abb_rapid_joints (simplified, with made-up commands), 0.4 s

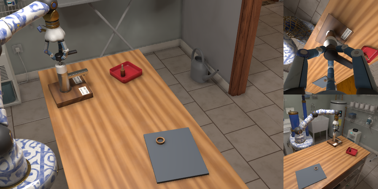R joints 83 -48 108 62 45 97 23, 289 479 1061, -1 -1 -100, 96 28 -1, 31, tips 0 -23 146, 20 12 146, -20 12 146. Torso joints 474. Base. Camera 401 -929 1847, 15 78 -60, 98 -21 -3
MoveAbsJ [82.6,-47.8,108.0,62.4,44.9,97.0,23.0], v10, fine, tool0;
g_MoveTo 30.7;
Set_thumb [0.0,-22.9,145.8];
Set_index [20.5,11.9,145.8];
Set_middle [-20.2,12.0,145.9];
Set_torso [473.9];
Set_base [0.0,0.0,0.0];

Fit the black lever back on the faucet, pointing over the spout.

MoveAbsJ [81.7,-48.0,108.3,65.1,44.8,95.0,20.4], v40, fine, tool0;
g_MoveTo 15.3;
Set_thumb [0.0,9.1,125.8];
Set_index [-17.5,-11.1,114.8];
Set_middle [18.9,-10.2,113.7];
